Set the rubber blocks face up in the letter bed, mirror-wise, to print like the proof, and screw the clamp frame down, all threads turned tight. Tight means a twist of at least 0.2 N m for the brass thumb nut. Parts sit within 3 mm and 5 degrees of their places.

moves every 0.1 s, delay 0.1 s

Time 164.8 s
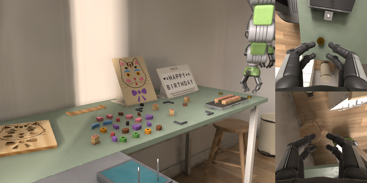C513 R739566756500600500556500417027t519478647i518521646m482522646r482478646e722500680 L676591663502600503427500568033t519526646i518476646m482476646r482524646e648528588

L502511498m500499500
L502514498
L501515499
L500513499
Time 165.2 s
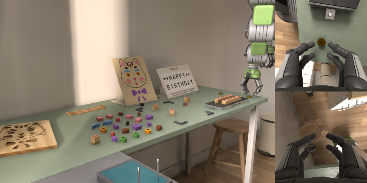C513 R739566756500600500556500417027t519478647i518521646m482522646r482478646e722500680 L677595663502600503427500568036t519526646i518475647m482474647r482526647e649528588

L499509499
L499504498
hold
hold
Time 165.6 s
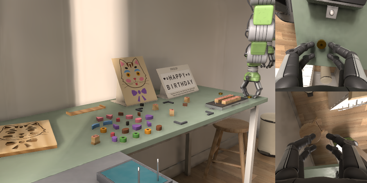C513 R739566756500600500556500417027t519478647i518521646m482522646r482478646e722500680 L677599663502600503427500568035t519526646i518475647m482474646r482526647e649529588

R493501488500505500500t499496500i500505500m500504500r500496500 Lt500495500i500505500m500505500r500494500
R486504476500511500500 Lt500489500i500511500m500511500r500489500
R478508464500518500500 Lt500489500i500511500m500511500r500489500
R473509456500524500500 Lt500495498i500510497m500509497r500491497
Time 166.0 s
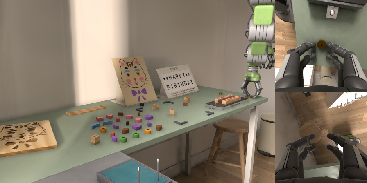C513 R736567750500600500547500412034t518475647i518525646m482525646r482475646e721506675 L677599663502600502427500568024t519519646i518480647m482480647r482520647e649529588

R466512449499529501500 Lt500487494i500522491m500520491r500480491
R461513447499533501500 L499500499t500478489i500533483m500529484r500470483
R457513447499536501500 L500493499t500475488i500534482m500527485r500472484
R453512448499538501500 L499485498500498500500t500474488i500534482r500478487
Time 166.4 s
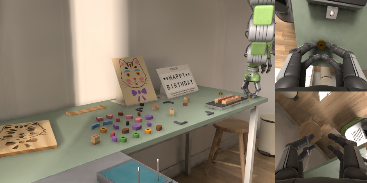C513 R719573727500600501498501400036t518474647i518526646m482526647r482474646e711526651 L677599662502600503427500568018t519517646i518484645m482495641r482505641e649529588

R449510452499540502500 L493477495500492500500
R445509457499542502500 L486472490500485500500
R441508462499542502500 L479469482500476500500
R438507466499542501500 L473470476499468500500
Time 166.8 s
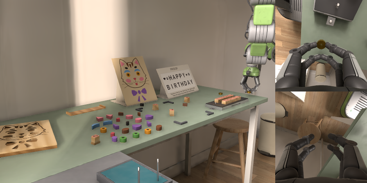C513 R700576711499600502449501414036t518474647i518526646m482526647r482474646e706533637 L673589660502600503417500556017t519516646i518483646m482495641r482505641e647530586

R436506469499542501500 L468476470498461500500
R434506472500541502500 L466483466498457501500
R433506476500539502500 L465490464497454501500
R433507478500537501500 L465494463497453500500
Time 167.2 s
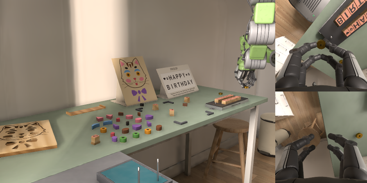C513 R673579699499600503410501457036t518474647i518526646m482526647r482474646e701538628 L660580647501600503400500503017t519516646i518483646m482495641r482505641e641534574

R434509479500535501500 L466498463497454500500
R437512480500531501500 L468501465498456500500
R444516482500526501500 L472503468498461500500
R454518485501521502500 L476504473498468500500
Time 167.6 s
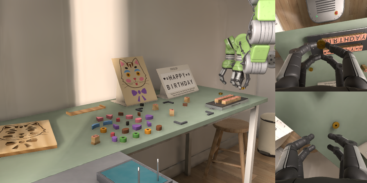C513 R647584691501600503400501503036t518474647i518526646m482526647r482474646e693540629 L646579633501600501418501442017t519516646i518483646m482495641r482505641e635538560

R471517490501515502500 L484503481499477500500
R486513494500508502500 L491502488499486501500
R496507496500503501500 L496501494499494501500
R500502498
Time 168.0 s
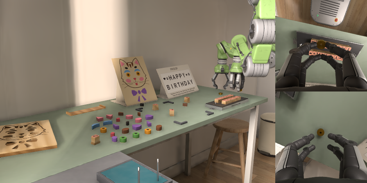C513 R636591687501600503402500522036t518474647i518526646m482526647r482474646e688540629 L640581625500600500439500421017t519516646i518483646m482495641r482505641e633540552

hold
hold
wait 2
R500500500
hold
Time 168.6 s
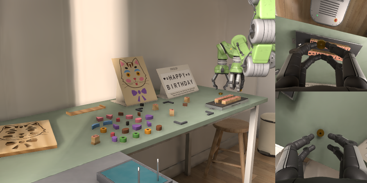C513 R636591687501600503402500522036t518474647i518526646m482526647r482474646e688540629 L640581625500600500439500421017t519516646i518483646m482495641r482505641e633539552

R501500500
hold
hold
hold
R501505501
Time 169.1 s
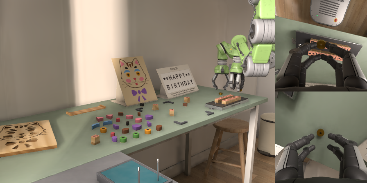C513 R637591687501600503402500522036t518474647i518526646m482526647r482474646e688540629 L640581625500600500439500421017t519516646i518483646m482495641r482505641e633539552

R501511502
R501515501
R500515500
R500513499
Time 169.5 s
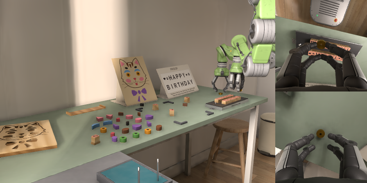C513 R637596688501600503402500522036t518474647i518526646m482526647r482474646e688540629 L640581626500600500439500421017t519516646i518483646m482495641r482505641e633539552

R501509499
hold
hold
hold
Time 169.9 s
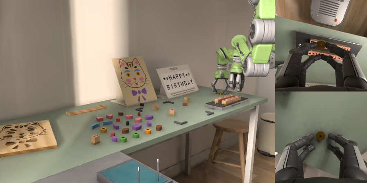C513 R637599688501600503402500522036t518475647i518526646m482526647r482474646e689540629 L640581625500600500439500421017t519516646i518483646m482495641r482505641e633539552

Rt500503500i500498500m500497500r500502500 L497499497500496500500
R500501499500501500500t500508500i500493500m500492500r500508500 L492499494500492500500
Rt500511500i500489500m500489500r500512500 L487498490500488500500
Rt500505500i500492500m500497500r500507500 L482497488500484500500
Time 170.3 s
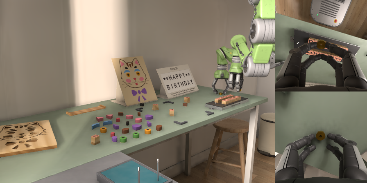C513 R637599688501600503403500523029t518478647i518523646m482522647r482478646e688540629 L638581624500600500445500417017t519516646i518483646m482495641r482505641e633540551

Rt500510497i500486496m500486495r500514495 L478497486501481501500
R500500499t500518491i500474488m500475488r500524488 L476497484500479501500
R501494499t500526487i500466481m500466481r500531482 L475498482500476501500
R501486498i500467482m500476486r500522486 L474497482500475501500
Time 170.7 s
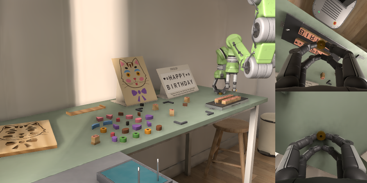C513 R637599688501600503403500523019t518483646i518518646m482506642r482495641e688540629 L629579618500600500471500404017t519516646i518483646m482495641r482505641e633540545

R502480496501501500500t501525488i500466482m500478487r500521488 L473498481500474502500
R504476492500503500500 L473498481500474502500
R508472484500505500500 L472499481499474502500
R512469477500506500500t500525488 L473500482499474501500
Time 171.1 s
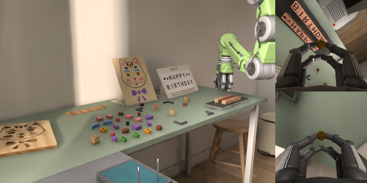C513 R638590686501600504403500525018t519484646i518518645m482505641r482495641e689540628 L617579610498600500509501400017t519516646i518483646m482495641r482505641e634540539

R517473467500508500500 L475502482499475501500
R521479459499509500500 L476503483500477502500
R524489452499509499500 L478506484500479502500
R525498451499509499500 L480509486499480501500
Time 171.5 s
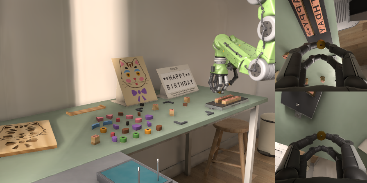C513 R646580671500600504407499536018t519484646i518518645m482505641r482495641e696542619 L606580603498600499543500410017t519516646i518483646m482495641r482505641e636541536

R524508455499508499500 L484512489499483500500
R520515462499507499500 L488514492500486501500
R513517474499505500500 L493512495500491501500
R508516486499503500500 L496509498500495501500
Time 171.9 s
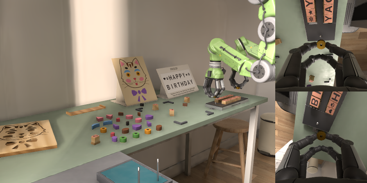C513 R655585653501600504412499547018t519484646i518518645m482505641r482495641e712544605 L600586598498600498563500423017t519516646i518483646m482495641r482505641e638543535

R503515495 L499510499500498500500
R501514498 L500512499
R500510499 L501510499
R501505499 L500505500
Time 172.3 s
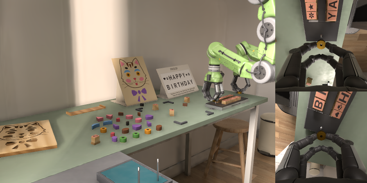C513 R656590652502600503412500548018t519484646i518518645m482505641r482495641e714544604 L599590598498600497565499424017t519516646i518483646m482495641r482505641e638543535

L500502500
hold
L501499499
hold
R500500499 L502499500
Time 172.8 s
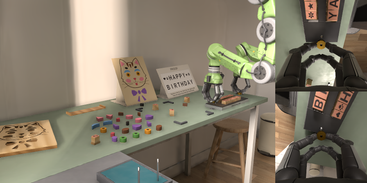C513 R656591652502600503412500548018t519484646i518518645m482505641r482495641e714544603 L599591598498600498565500424017t519516646i518483646m482495641r482505641e638543535

R497499494499501500500 L507500504501500499500
R495499489498501500500 L512501508502500499500
R496500492498500500500 L509502506
R499502496i501465481 L504502502
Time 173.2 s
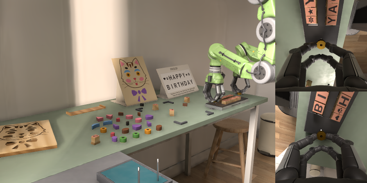C513 R655591649502600501412501548018t519484646i518518645m482505641r482495641e714544604 L602591601498600499565500424017t519516646i518483646m482495641r482505641e638543534

R500503499 L501502500
R500503499 L501503499
R500504500i501465482 L500504499
R501504500500501500500i501465482 L500505499500501499500
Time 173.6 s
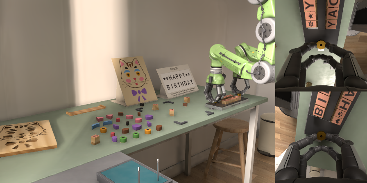C513 R654592649502600501412501548018t519484646i518518645m482505641r482495641e714544604 L603592601499600499565500424017t519516646i518483646m482495641r482505641e638544534

R502503499500510500500i501465481 L500503501500508499500t500476489i500535481
R503501497500517500500i501465481 L500501502500515500500
R502500498500513500500i501466482 L500500501500513500500
R501500499500505500500i501466482
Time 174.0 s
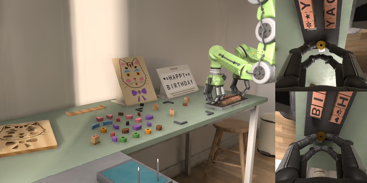C513 R655593648502600500421501561018t518484646i518518646m482505641r482495641e715544603 L602593601499600499554500416017t518516646i518483646m482495641r482505641e637544535

Ri501466482
Ri501466482
R501500501t500519491i501473487m500483491r500516491 L500500498t500482492i500528487m500516492r500483492
R505500506502500500500t500507498i500490497m500494498r500506498 L494500495499500502500t500494498i500510497m500506498r500494498
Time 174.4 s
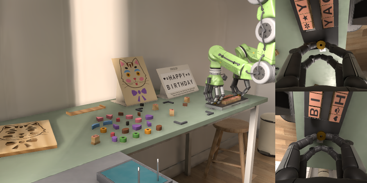C513 R655593648502600500422501562018t518484646i518518646m482505641r482495641e715544603 L602593602499600499552500415017t519516646i518483646m482495641r482505641e637544535

R508499513503501500500t500499500i500501500m500501500r500499500 L488500490t500501500i500500501m500499500r500501500
R503499519t500499500r500499500 L491500483499500502500t500501500i500499500
R491499515t500496501i500505501m500501500r500498500 L504500482t500504500i500497500m500499499r500501499
R477499493t500494501i500507501m500510502r500490502 L523499498t500507501i500494500m500491502r500510502
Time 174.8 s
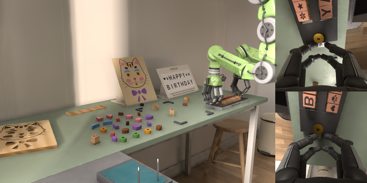C513 R656593654502600502422500563017t518483646i518517645m482507642r482493642e714544603 L599593597498600498552500415017t519516646i518483646m482493642r482507642e639543533

R473499470i500505501m500512503r500488503 L535499517t500505501i500495500m500490503r500511503
R492500458t501497500m500512503r500489503 L525500533
R501499499500500500500t508501500i500498501m500504502r500496502 L498499497500500500500i500510497 B500500500
R495497508503500499500t510506498r500500501 Li500503499m500498500
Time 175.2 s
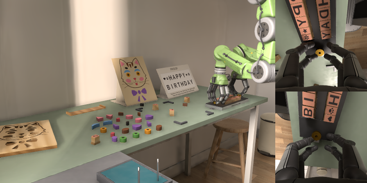C513 R653594648503600502421501561030t514476647i518522646m482518645r482482645e713545605 L608593606496600497552500415031t519522647i518475647m482483645r482518645e637543533

R493495507t504509498i500498500 L495500485m500498500r500501500
R495498497t503513497 Li500508499
Rt503517496 Li500512499m500499501
Rt501520495 Li500515498
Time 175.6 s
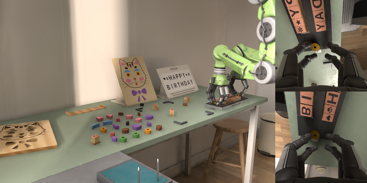C513 R652593652504600506420500560036t520468649i518520646m482517646r482483645e712545606 L606593599497600499552501415038t519522647i518468648m482481645r482519645e638543531

Rt501523494 Li500516497
R498500499500500500500t500525493 L499500499500500500500i500516497
Rt500527492 Li500517496
R497498501t500527492 Li500518496
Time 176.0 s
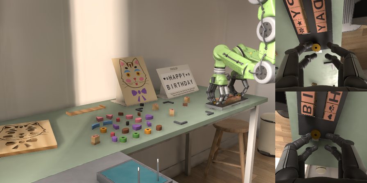C513 R653593651505600505420501559032t520472648i518520646m482517646r482483645e712545606 L606593600496600499552501415035t519522647i518471648m482481646r482519645e638543531

Rt500526492 Li500519495
Rt499527491 Li500520495
Rt499527490 Li500520494
Rt499527490 Li500521494
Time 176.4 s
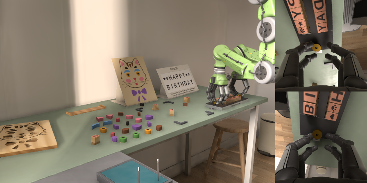C513 R654593651505600505420501559029t519475648i518520646m482517646r482483645e712545605 L606592600496600499552501415034t519522647i518472648m482481646r482519645e638543531

Rt499526490i500502500m500502500r500498500 Lt500501500i500521493m500499500r500501500
R492497505502502501500t500523490i500505500m500506500r500494500 Lt500502500i500520493m500496500r500504501
R491496507503503502500t500523490m500507501r500493501 L499502497t500503500m500495501r500505501
R491495507t500523490 Li500520493
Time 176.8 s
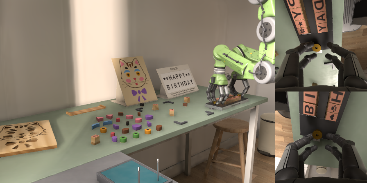C513 R653594651506600505420501560033t519474648i518522646m482520646r482480646e712545605 L606593600496600499552501415034t519523647i518473648m482479646r482521646e638543532

Li500520493
hold
Rt500527489m500501500r500499500 Li500520492m500499500
Rt500528489
hold
R492489505t500529488 L499494497
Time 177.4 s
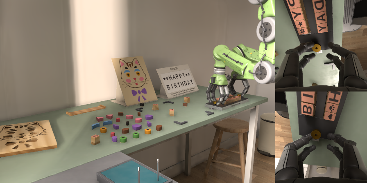C513 R653593651505600506420500561037t519472647i518525647m482525647r482476646e712545606 L606593600496600499552501415036t519525647i518474647m482476646r482524646e638543531

R492480505 L499485497i500521492
R492479505 L499485497
Rt500522491 Li500505499
Rt500486506 L499499500i500488505
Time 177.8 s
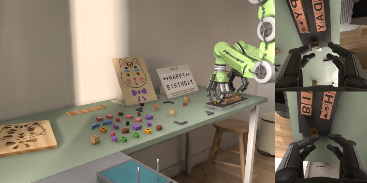C513 R651588653504600507420498561013t519496638i518525647m482525647r482475646e711544607 L606588599496600499552501415018t519525647i518491640m482475646r482524646e638543532

Rt500478510 Li500484506
R502499499t500479508 Li500487504
Rt500489504 Li500493502
L501499499
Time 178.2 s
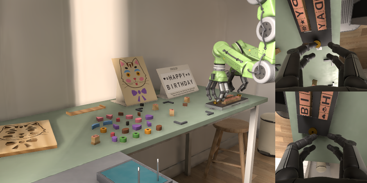C513 R651587653504600507421499561029t519480645i518525647m482525647r482475646e710544607 L606588600497600498552500415031t519525647i518478645m482475646r482524646e638543532

hold
R502502497499500501500 L498501501
R509508490497501501500 L492507505
R513513485496501502500 L489511507500500499500
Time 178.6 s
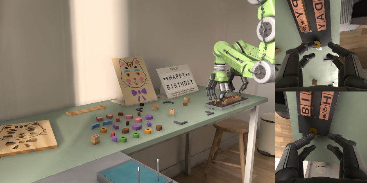C513 R651588652503600506421499562034t519475647i518525647m482525647r482475646e712544605 L605589600497600498552500415034t519525647i518476646m482475646r482524646e638543533

R509513489497501501500 L492512504
R504510495 L498509501
R501506499 L500506499
L500503500
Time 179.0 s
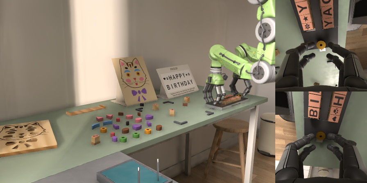C513 R655593648502600502422500563034t519475647i518525647m482525647r482475646e715544603 L602593602498600498552500415034t519525647i518476646m482475646r482524646e637544535

hold
R500500499
L501499499
hold
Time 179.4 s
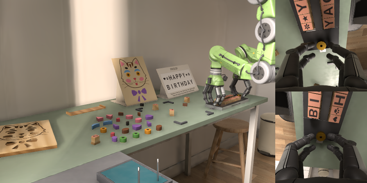C513 R655594648502600502422500563034t519475647i518525647m482525647r482475646e715544603 L602594602498600498552500415034t519525647i518476646m482475646r482524646e637544535

hold
R506498507t500502500i500499500m500499500r500501500 L492499494t500499500m500501500
R510498514t500503499i500496499m500496499r500503499 L485498489500500501500t500497499i500503499m500504499r500497499
R505498516t500508497i500490497m500490497r500510497 L490498484t500491498i500512497m500512497r500489497
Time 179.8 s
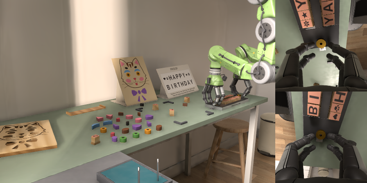C513 R657593651502600502422500563031t519477647i518524646m482524646r482476646e715544603 L599593600497600499552500415032t519524647i518476646m482476646r482524646e638543534

R495499511t500501500i500499500m500499500r500501500 L503499485t500498500i500503500m500503500r500497500
R481499491501500500500t500498501 L523500500t500493498i500510497m500510497r500490497
R474499470 L535500518t500504501i500495502m500494502r500505502
R489499463 L525500531i500499501
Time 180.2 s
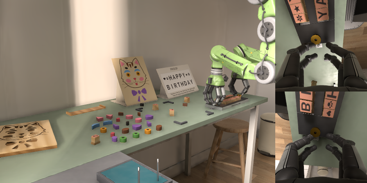C513 R652593650503600503422501562035t517470648i518522646m482522646r482478646e712545605 L603593598495600499553501415031t519518645i518471647m482484645r482516644e640543531

R514499476t501507498 L498501529i500506499
R531500502t500502499 L471499510
R531500527 L462499485m500499500
R511501535 L478499468
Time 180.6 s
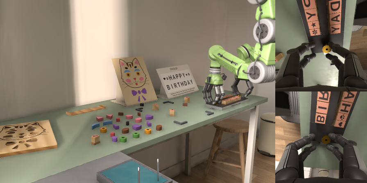C513 R657593646501600503422499562038t519477646i518531648m482523646r482477646e719544602 L601594605498600498552499415038t520531648i518477647m482477647r482522646e635544539

R485501525i500490498 L505500468t498490498
R468499498i500497499 L531501488t499497500
R469499472i500499500 L539500514t500499500
R490499463 L523500531
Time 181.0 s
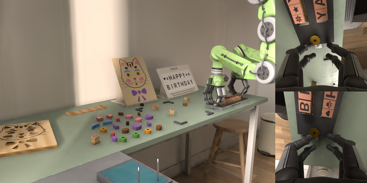C513 R652593651503600502422501562038t517469648i518522646m482523646r482477646e712545605 L604593598496600499552501415039t518522646i518468648m482477647r482522646e640543530

R515499475t501509499 L495500531t500501500i500511498
R532500501t500502500 L470499511i500503499
R532500527 L462499485i500501500
R511500535 L478500468
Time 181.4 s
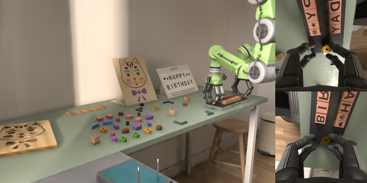C513 R657593646501600503422499562038t518478646i518531648m482523646r482477646e719544602 L601594605498600498552499415038t520531648i518478646m482477647r482522646e635544539

R485500524i500491498 L505500468t499490498
R468499498i500497499 L531501488t500497499
R469499473i500499500 L539500513t500499500
R490499463 L523500531
